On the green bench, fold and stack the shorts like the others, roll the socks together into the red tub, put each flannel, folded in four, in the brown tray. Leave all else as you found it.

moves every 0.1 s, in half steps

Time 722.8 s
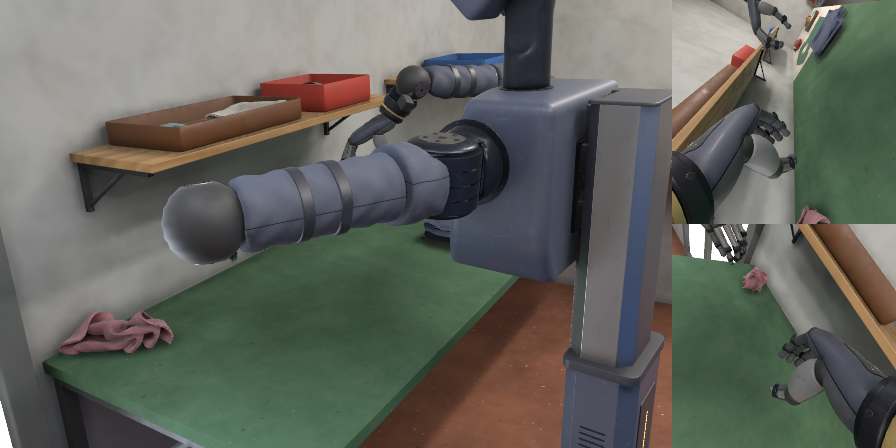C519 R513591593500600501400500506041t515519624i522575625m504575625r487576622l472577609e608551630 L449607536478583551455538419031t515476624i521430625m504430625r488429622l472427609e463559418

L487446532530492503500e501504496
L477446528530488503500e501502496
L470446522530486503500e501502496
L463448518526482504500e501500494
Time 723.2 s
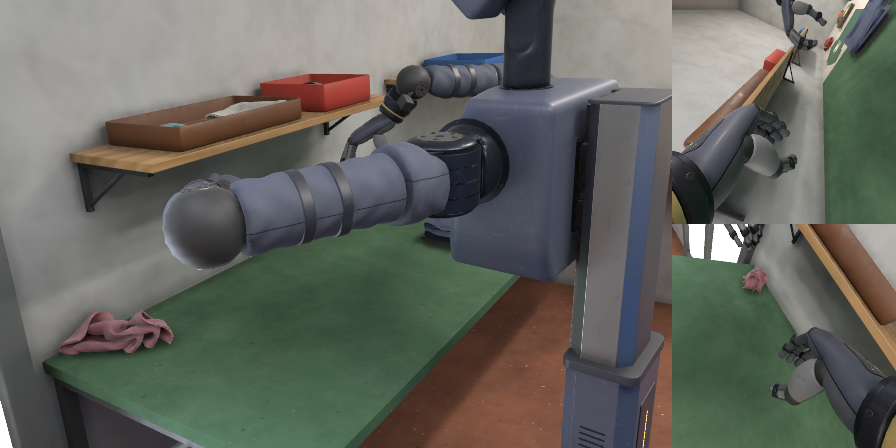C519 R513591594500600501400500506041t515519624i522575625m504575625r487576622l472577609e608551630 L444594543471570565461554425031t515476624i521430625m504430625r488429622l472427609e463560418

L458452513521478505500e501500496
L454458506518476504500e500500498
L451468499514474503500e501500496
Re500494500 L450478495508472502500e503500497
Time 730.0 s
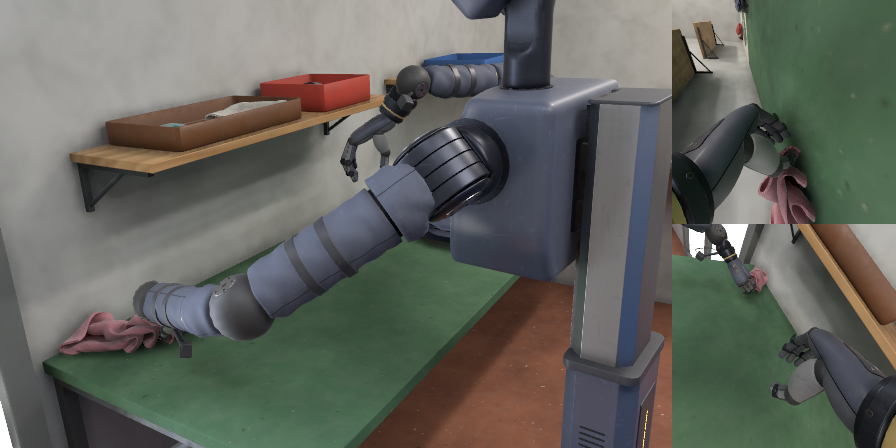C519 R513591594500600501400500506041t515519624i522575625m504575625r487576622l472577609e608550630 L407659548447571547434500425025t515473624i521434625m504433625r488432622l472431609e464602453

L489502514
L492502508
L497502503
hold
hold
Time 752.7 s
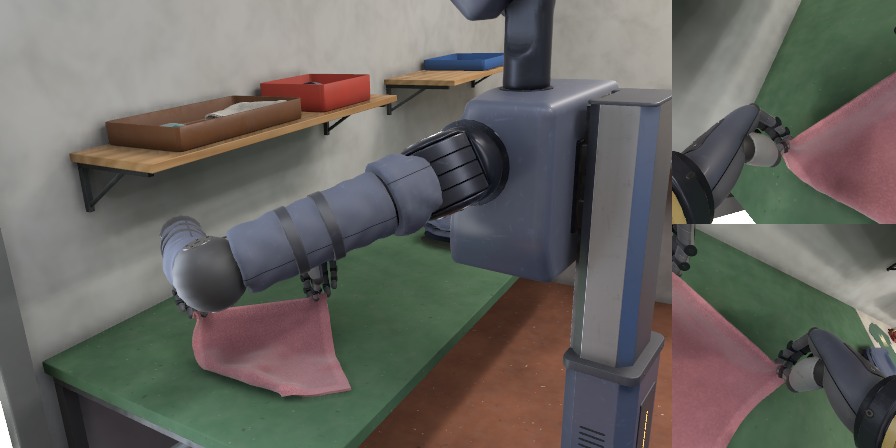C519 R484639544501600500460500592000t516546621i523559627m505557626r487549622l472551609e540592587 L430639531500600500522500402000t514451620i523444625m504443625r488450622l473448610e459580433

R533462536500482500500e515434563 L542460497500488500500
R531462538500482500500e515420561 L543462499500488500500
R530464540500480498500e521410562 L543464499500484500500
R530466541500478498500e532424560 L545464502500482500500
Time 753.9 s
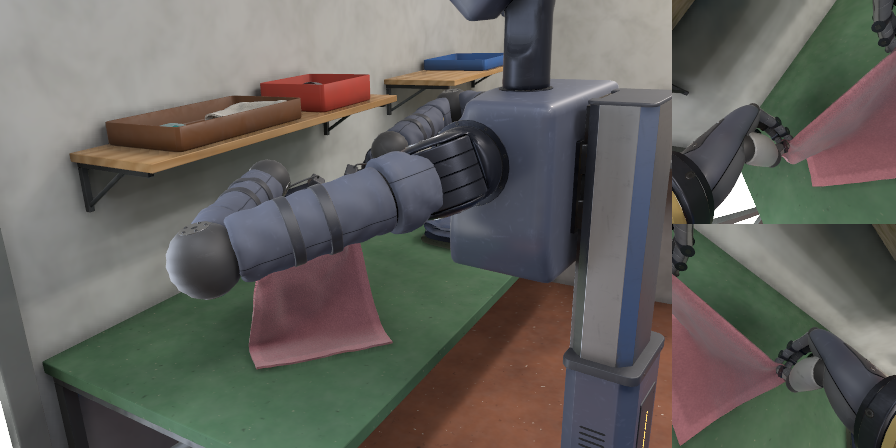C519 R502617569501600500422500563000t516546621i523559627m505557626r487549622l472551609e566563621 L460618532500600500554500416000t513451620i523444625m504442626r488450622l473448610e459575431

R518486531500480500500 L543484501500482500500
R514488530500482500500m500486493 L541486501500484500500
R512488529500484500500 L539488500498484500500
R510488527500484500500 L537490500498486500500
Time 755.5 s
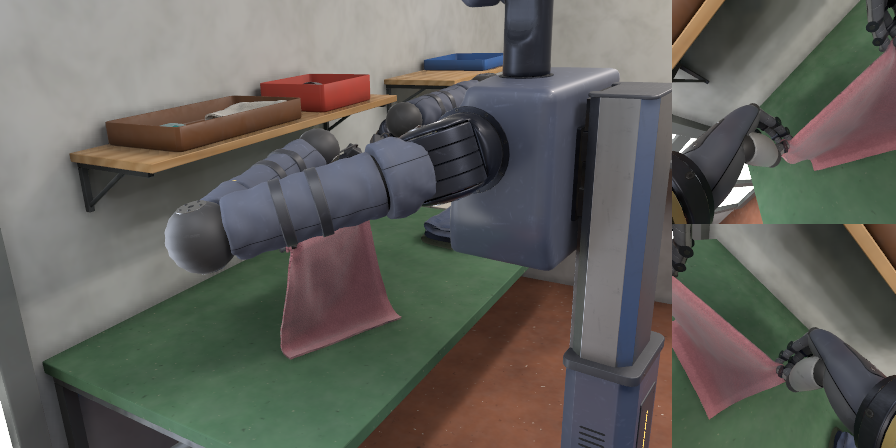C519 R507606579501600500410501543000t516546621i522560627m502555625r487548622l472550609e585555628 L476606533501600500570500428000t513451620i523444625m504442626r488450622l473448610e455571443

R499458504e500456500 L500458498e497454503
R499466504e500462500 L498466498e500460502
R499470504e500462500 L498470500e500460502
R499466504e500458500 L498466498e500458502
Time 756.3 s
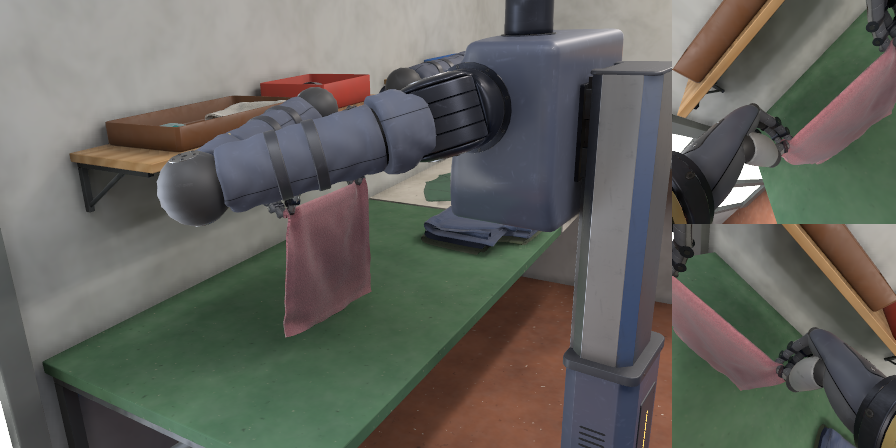C519 R507589579500600500410500543000t516546621i522560627m502555625r487548622l472550609e585539628 L476589533501600500570500428000t513451620i523444625m504442626r488450622l473448610e455555444

R497470503e500462500 L498470498e502462502
R500472502e500462500 L498472498e500460500
R500484502e500470500 L498482498e502468500
L498496498
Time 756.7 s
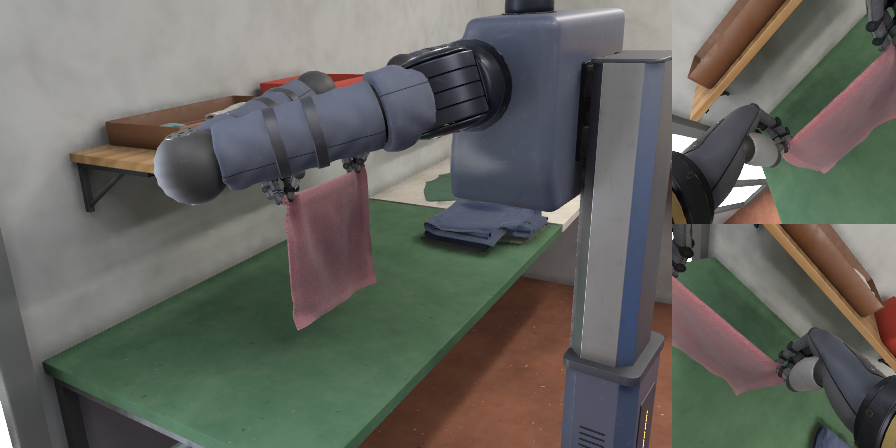C519 R507583579501600500410501543000t516546621i522560627m502555625r487548622l472550609e585532628 L476583533501600500570500428000t513451620i523444625m504442626r488450622l473448610e455548443

hold
hold
hold
R499500504
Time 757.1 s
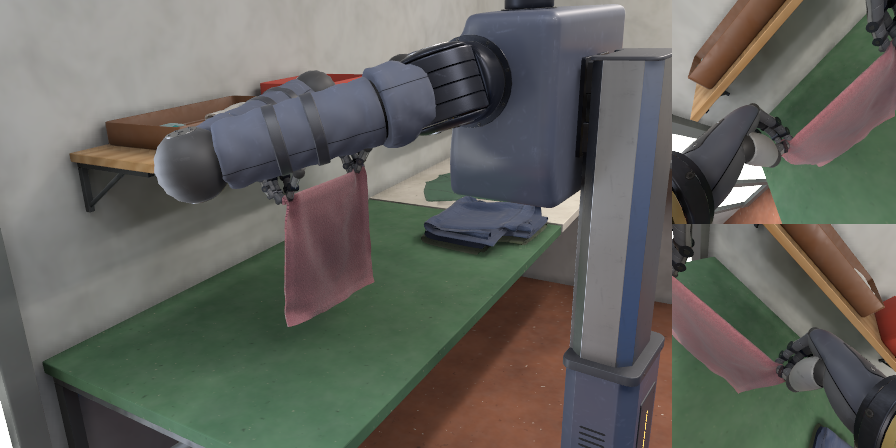C519 R507583579501600500410501543000t516546621i522560627m502555625r487548622l472550609e585532628 L476584533501600500570500428000t513451620i523444625m504442626r488450622l473448610e456548443

hold
hold
hold
hold
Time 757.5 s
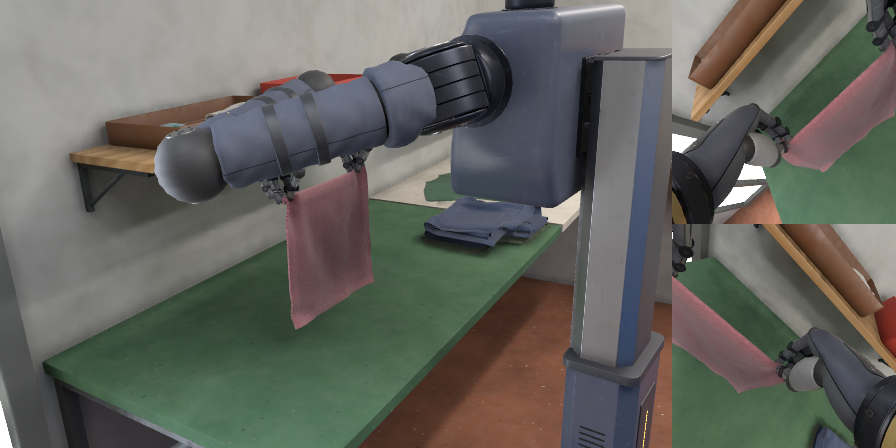C519 R507583579501600500410501543000t516546621i522560627m502555625r487548622l472550609e585532628 L476583533501600500570500428000t513451620i523444625m504442626r488450622l473448610e456548443

hold
hold
hold
hold
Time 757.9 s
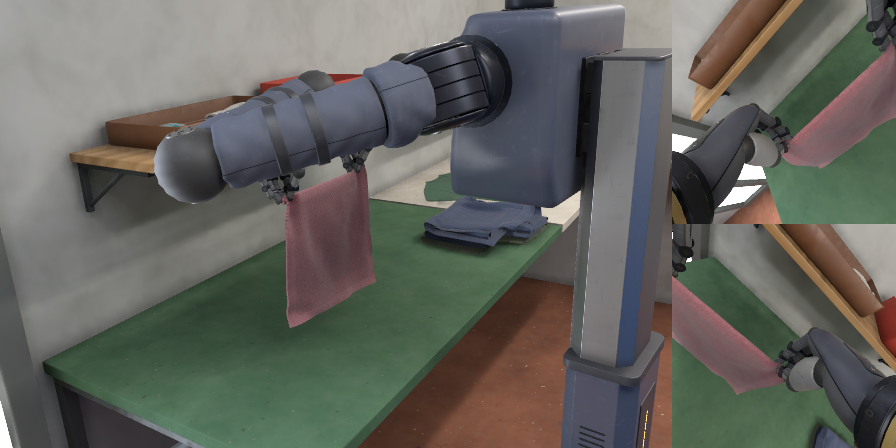C519 R507583579501600500410501543000t516546621i522560627m502555625r487548622l472550609e585532628 L476583533501600500570500428000t513451620i523444625m504442626r488450622l473448610e456548443

hold
hold
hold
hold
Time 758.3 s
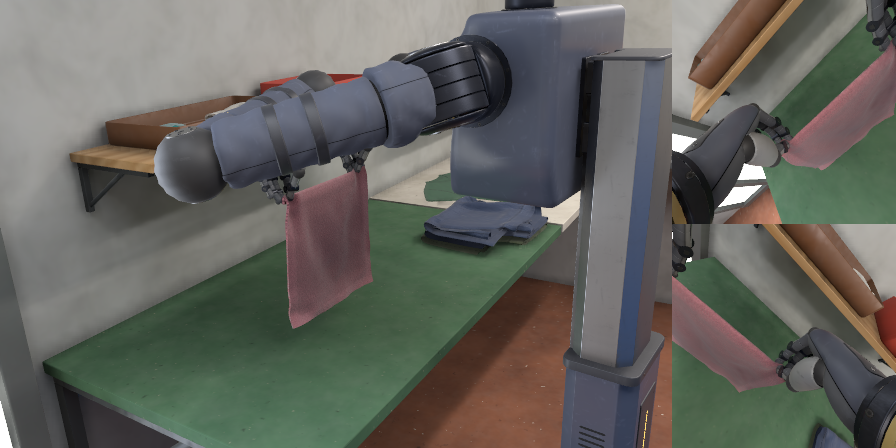C519 R507583579501600500410501543000t516546621i522560627m502555625r487548622l472550609e585532628 L476583533501600500570500428000t513451620i523444625m504442626r488450622l473448610e456548443

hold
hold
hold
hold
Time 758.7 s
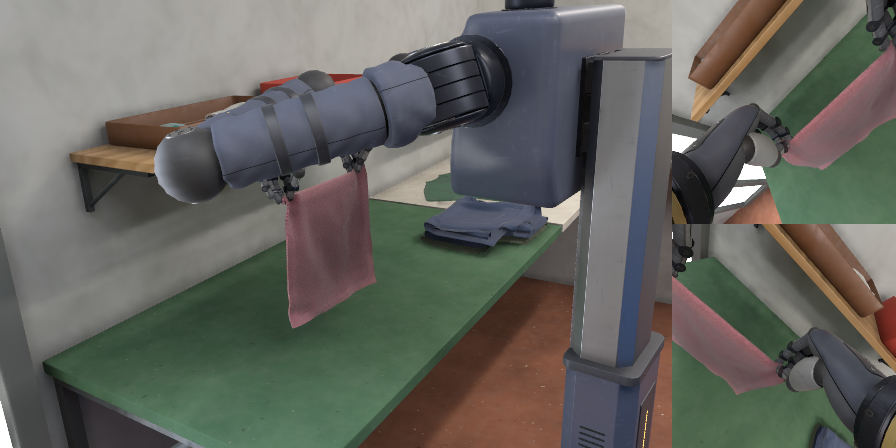C519 R507583579501600500410501543000t516546621i522560627m502555625r487548622l472550609e585532628 L476583533501600500570500428000t513451620i523444625m504442626r488450622l473448610e456548443

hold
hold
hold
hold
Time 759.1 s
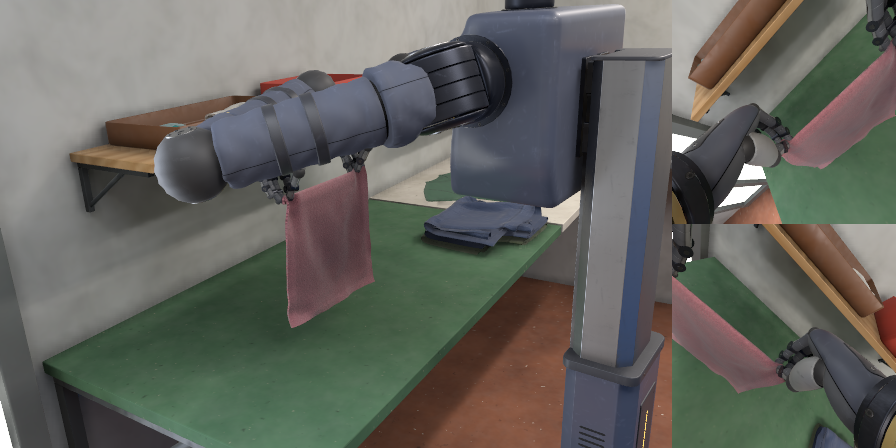C519 R507583579501600500410501543000t516546621i522560627m502555625r487548622l472550609e585532628 L476583533501600500570500428000t513451620i523444625m504442626r488450622l473448610e456548443

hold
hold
R507514497 L508512494
R512524492 L517522489
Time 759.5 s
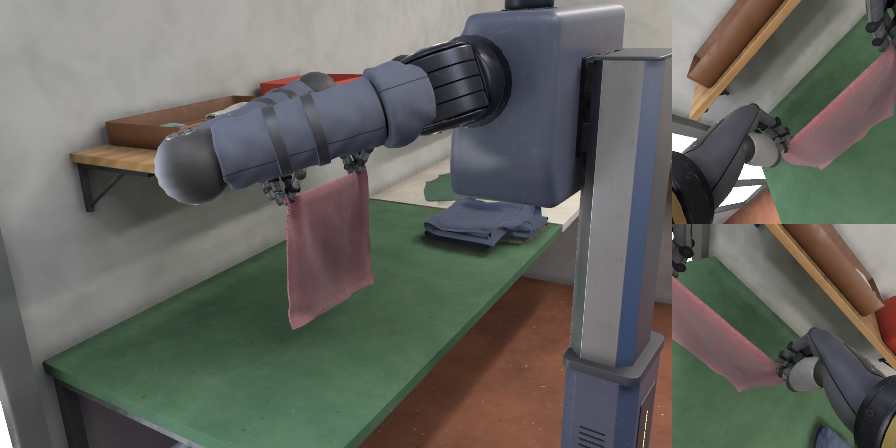C519 R508585578501600500410501543000t516546621i522560627m502555625r487548622l472550609e585532628 L477585532501600500570500428000t513451620i523444625m504442626r488450622l473448610e456548443

R514528491 L517528487498498502500
R512528492 L515528489
R507528497 L510528494
R500530500 L503530497
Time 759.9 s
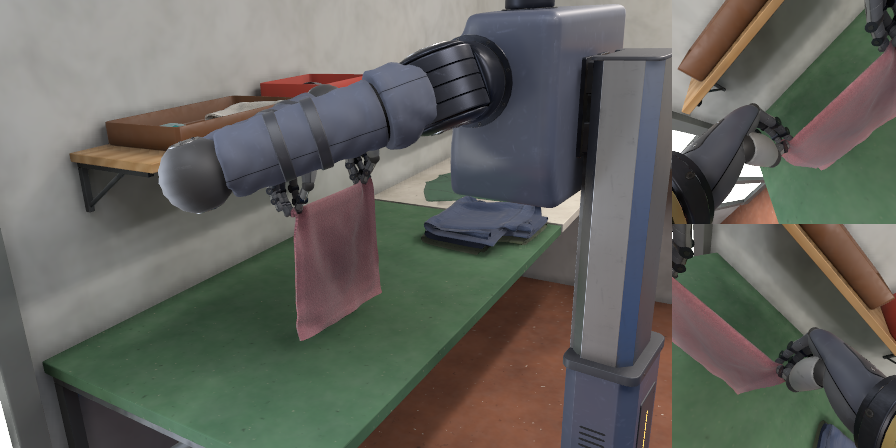C519 R511590577501600500410501543000t516546621i522560627m502555625r487548622l472550609e586536628 L480590531500600500570500429000t513451620i523444625m504442626r488450622l473448610e456551443

R493532505502500502500 L496532501
R488532510 L487532505
R482532515 L483532511
R478530516500502500500 L479530512
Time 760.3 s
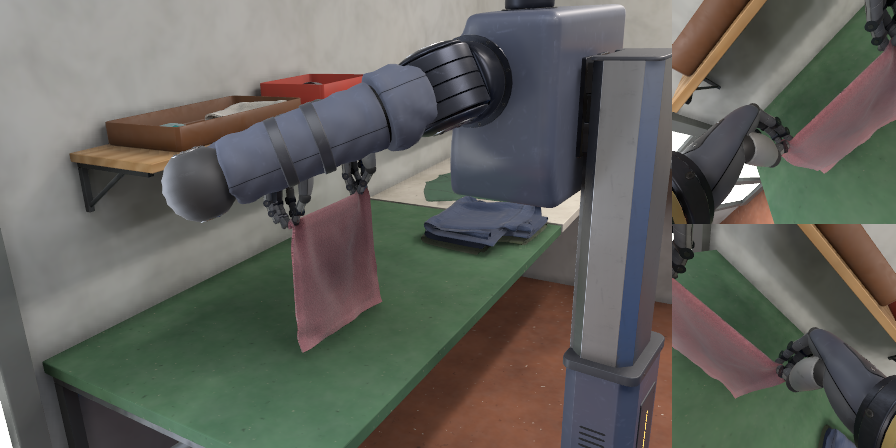C519 R508596579500600500410500543000t516546621i522560627m502555625r487548622l472550609e586539628 L477596532500600500570499429000t513451620i523444625m504442626r488450622l473448610e457554442

R473528519 L476528515500500502500
R471524520 L472526516
R470522522e487498495 L469524518
R469524522 L467522519
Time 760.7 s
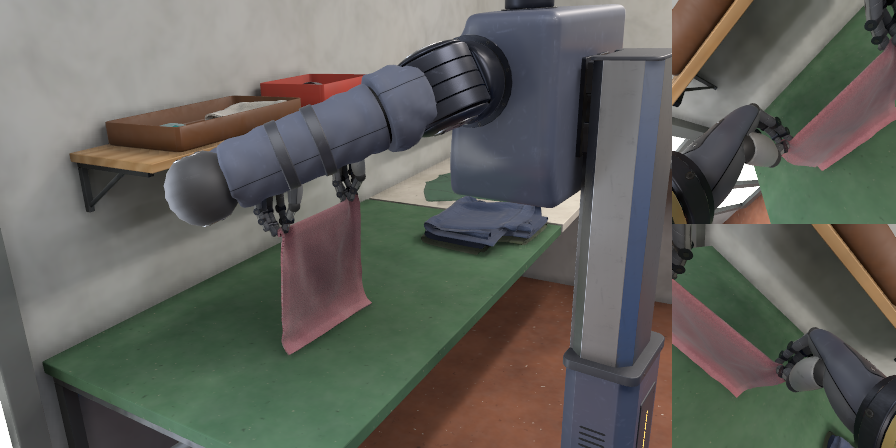C519 R502600582500600500410500543000t516546621i522560627m502555625r487548622l472550609e584541627 L471601536500600499570500429000t513451620i523444625m504442626r488450622l473448610e458556443

R466524523 L467522519
R466524523 L469522520e496494509
R466524525502500502500 L467524521
R466524525 L465524521502500502500
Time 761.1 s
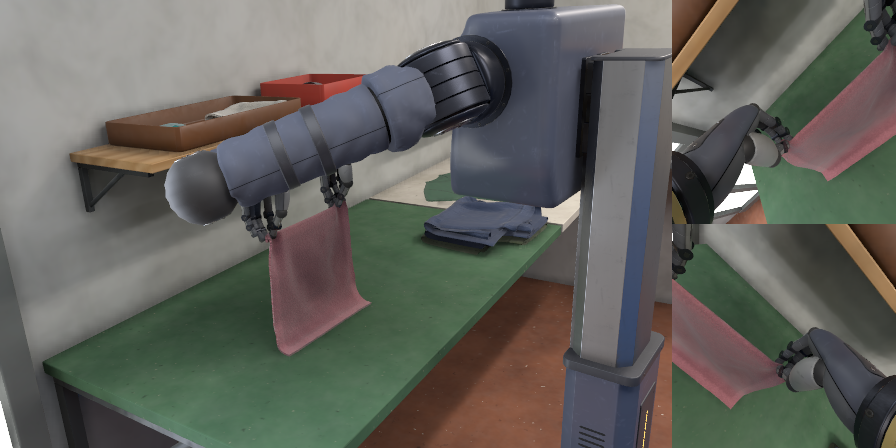C519 R495605587499600500410499543000t516546621i522560627m502555625r487548622l472550609e581543626 L465605541500600500570500429000t513451620i523444625m504442626r488450622l473448610e457556445

R466526525 L467526521
R466526523502502502500 L467526521
R466528523e485504495 L467526521
R466530523502500502500e483502494 L467528519502500502500
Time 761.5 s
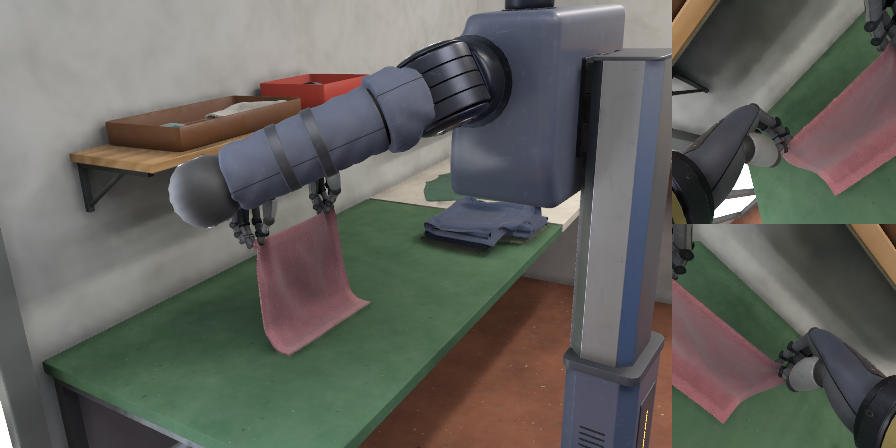C519 R488610591498600500410498543000t516546621i522560627m502555625r487548622l472550609e578545625 L458610545499600500570501429000t513451620i523444625m504442626r488450622l473448610e457558448

R468530524 L469530520
R470532522 L469532518
R470530522502502502500 L469532518502498500500
R470532522 L472532516
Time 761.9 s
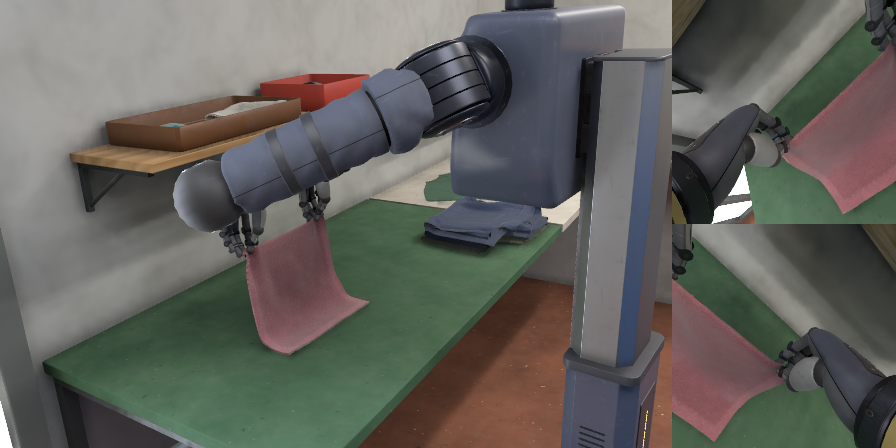C519 R482615596497600501410497543000t516546621i522560627m502555625r487548622l472550609e575548623 L451616549498600502570502429000t513451620i523444625m504442626r488450622l473448610e458560450

R471532520502500502500 L472530516502500502500
R473530519502500502500 L472530516
R475530519 L474530515
R475532519 L477530513
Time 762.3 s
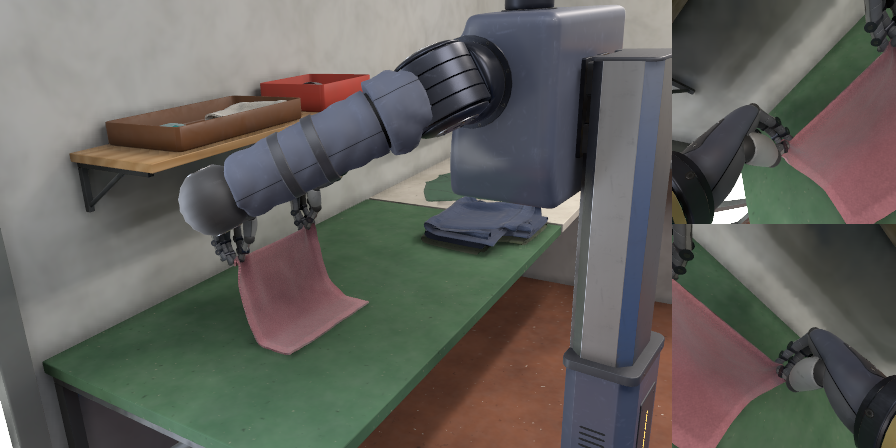C519 R476621599497600501410497543000t516546621i522560627m502555625r487548622l472550609e572551621 L446621553497600502570503429000t513451620i523444625m504442626r488450622l473448610e459563454

R476530517502502502500 L477530513502500502500
R478528516 L477530513e501502515
R480528516503500503500 L479528512e499498512
R480528516 L481526510
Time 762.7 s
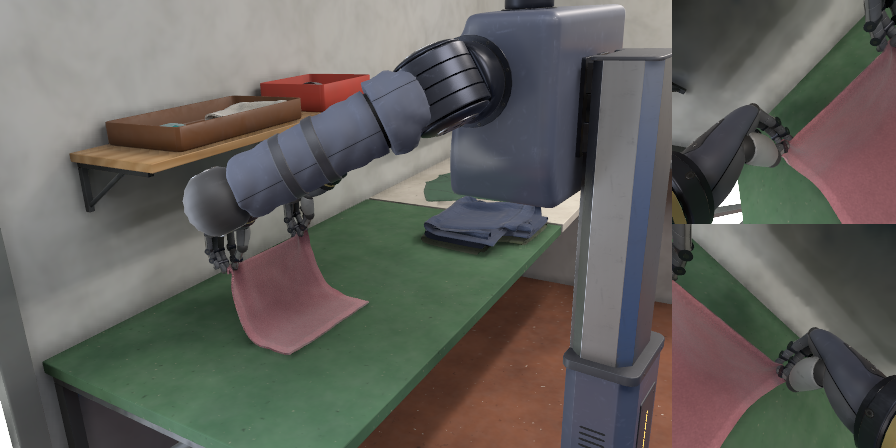C519 R472627602495600502410495543000t516546621i522560627m502555625r487548622l472550609e569554618 L441627556497600503570504429000t513451620i523444625m504442626r488450622l473448610e459564457

R482528515i497469485 L481528510502500502500
R485528513 L481528510
R485528511502502502500 L484526509
R485528511e486504491 L484526507
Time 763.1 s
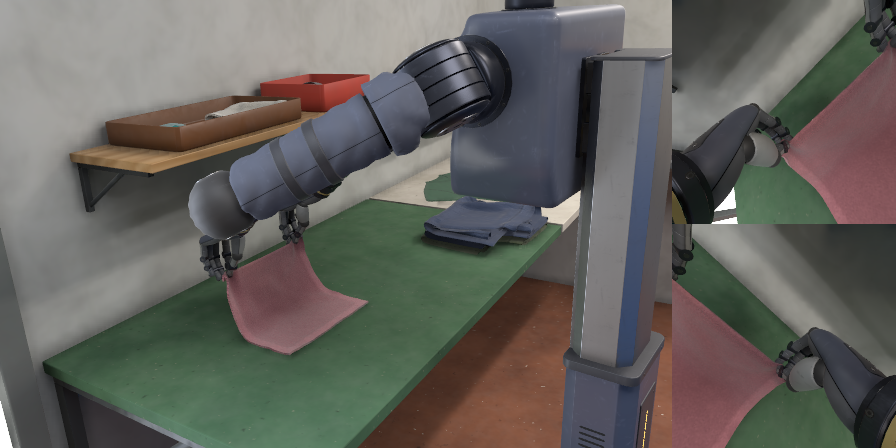C519 R468632604494600502410494543000t516546621i522560627m502555625r487548622l472550609e566557616 L438632558496600503570505429000t513451620i523444625m504442626r488450622l473448610e460566460

R485528513 L486526509502498502500
R485524511502500502500 L486524507
R492518508 L491518504
hold
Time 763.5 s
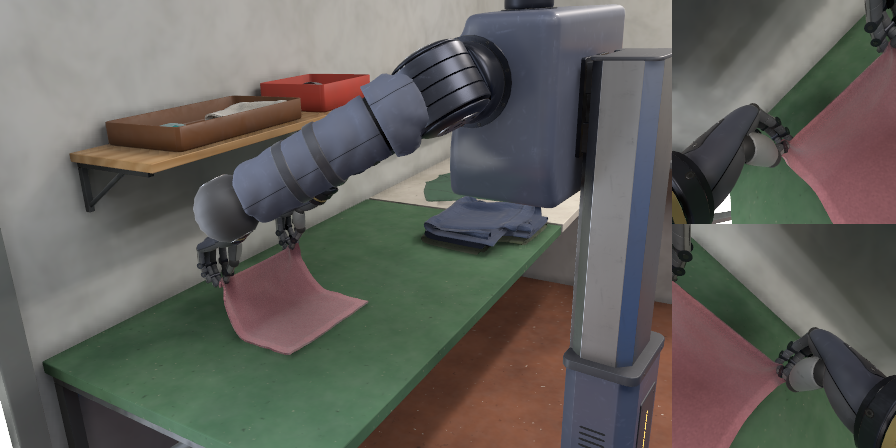C519 R466635606493600503410493543000t516546621i522560627m502555625r487548622l472550609e564559614 L436635560495600504570506429000t513451620i523444625m504442626r488450622l473448610e461568462

hold
hold
hold
hold
R510502494502502500500 L508502492502502502500
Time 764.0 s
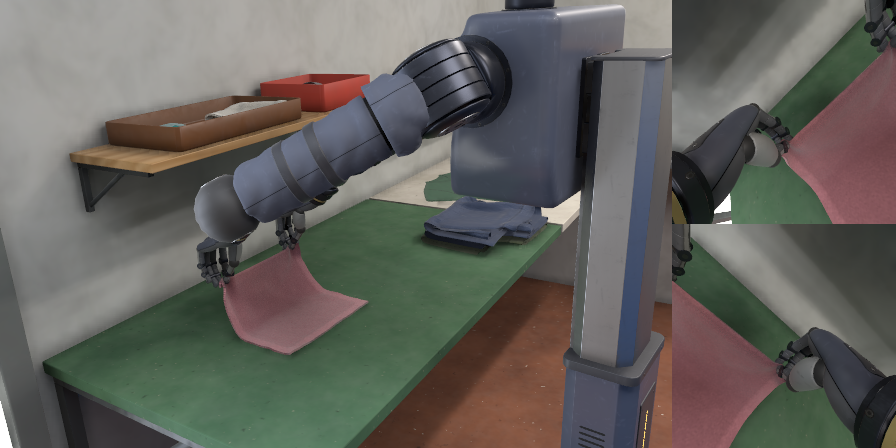C519 R466635606493600503410492543000t516546621i522560627m502555625r487548622l472550609e564559614 L436636560495600504570507429000t513451620i523444625m504442626r488450622l473448610e461569462

R520502486503502503500 L518500485503502503500
R526500483503502505500 L523498481505502503500
R526500483503502505500 L523498479505502503500
R527502481503502505500 L523500481505502503500
